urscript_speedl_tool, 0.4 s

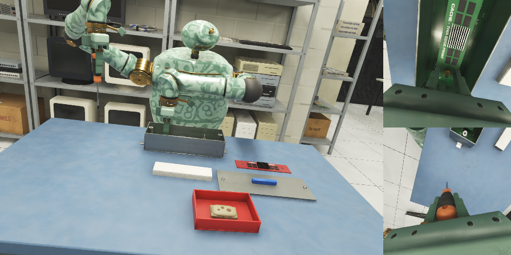R -313 189 947, 0 100 -1, 60 -1 -80, 31. L -52 412 953, 0 100 1, 0 1 -100, 32. Base. Camera 463, 4 36 93, 99 -12 0

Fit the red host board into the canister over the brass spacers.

speedl(in_tool([0.000, 0.000, 0.000, 0.00, 0.00, 0.00]), a=5) # right
rq_move(255) # right
speedl(in_tool([0.061, 0.016, -0.131, 0.00, 0.00, 0.00]), a=5) # left
rq_move(125) # left
set_base([0.000, 0.000, 0.000])
